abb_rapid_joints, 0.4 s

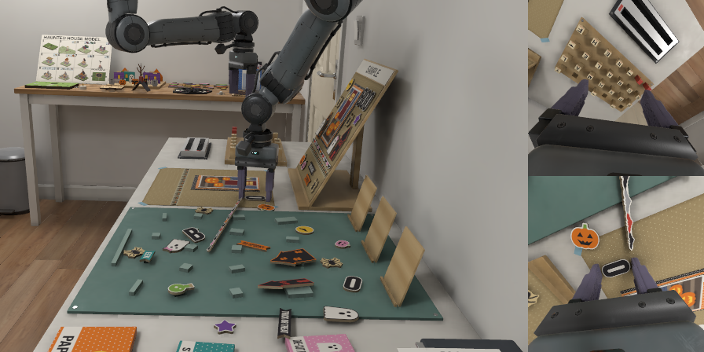R joints 43 33 -112 91 -39 -39 88, 235 -163 814, 0 0 -100, -76 65 0, 54. L joints 0 0 2 101 0 -101 -2, 430 259 993, 0 0 -100, 0 100 0, 94. Torso joints 739. Base. Camera -387 -1173 1214, 52 81 -29, 85 -53 4
T_ROB_R: MoveAbsJ [43.1,32.6,-111.7,91.3,-39.1,-39.0,88.2], vmax, fine, tool0;
T_ROB_R: g_MoveTo 53.9;
T_ROB_L: MoveAbsJ [-0.2,0.0,2.0,101.3,-0.1,-101.1,-1.8], vmax, fine, tool0;
T_ROB_L: g_MoveTo 94.0;
Set_torso [739.0];
Set_base [0.0,0.0,0.0];

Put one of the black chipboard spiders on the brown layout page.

T_ROB_R: MoveAbsJ [44.0,34.7,-111.9,96.6,-41.1,-41.3,88.2], vmax, fine, tool0;
T_ROB_R: g_MoveTo 50.9;
Set_base [0.0,-0.2,0.0];
